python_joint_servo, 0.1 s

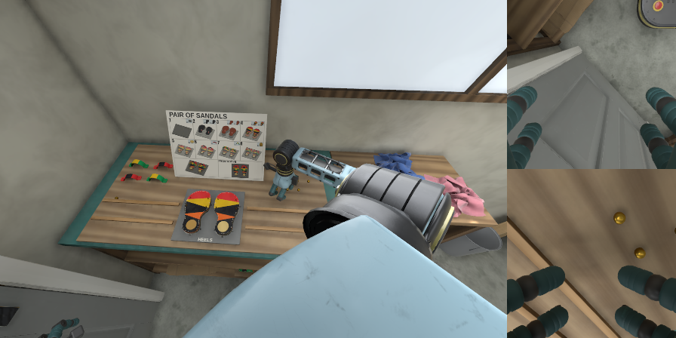R joints -20 48 4 109 47 -92 91, 310 -403 920, -11 -1 -99, 18 -98 -1, 37, tips 19 -27 111, 19 27 111, -19 27 111, -19 -27 111. L joints -23 53 -3 128 40 -82 31, 341 314 962, 18 0 -98, -98 0 -18, 92, tips 18 54 131, 19 -54 131, -19 -55 131, -19 54 131. Torso joints 873. Base. Head -42 52. Camera 107 -51 1567, 46 -42 -79, -67 -74 0
right.servo_j([-0.358, 0.838, 0.072, 1.908, 0.815, -1.601, 1.591])
right.gripper.move(0.037)
right.move_thumb(0.019, -0.027, 0.111)
right.move_index(0.019, 0.027, 0.111)
right.move_middle(-0.019, 0.027, 0.111)
right.move_ring(-0.019, -0.027, 0.111)
left.servo_j([-0.408, 0.925, -0.047, 2.240, 0.702, -1.424, 0.548])
left.gripper.move(0.092)
left.move_thumb(0.018, 0.054, 0.131)
left.move_index(0.019, -0.054, 0.131)
left.move_middle(-0.019, -0.055, 0.131)
left.move_ring(-0.019, 0.054, 0.131)
torso.move(0.873)
base.move(0.000, 0.000, 0.000)
head.move(-0.740, 0.903)

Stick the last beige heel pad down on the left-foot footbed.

right.servo_j([-0.176, 0.864, 0.066, 1.634, 0.857, -1.586, 1.490])
right.move_middle(-0.019, 0.026, 0.111)
right.move_ring(-0.019, -0.026, 0.111)
left.servo_j([-0.407, 0.925, -0.048, 2.240, 0.701, -1.425, 0.548])
left.move_index(0.019, -0.055, 0.131)
left.move_middle(-0.019, -0.054, 0.131)
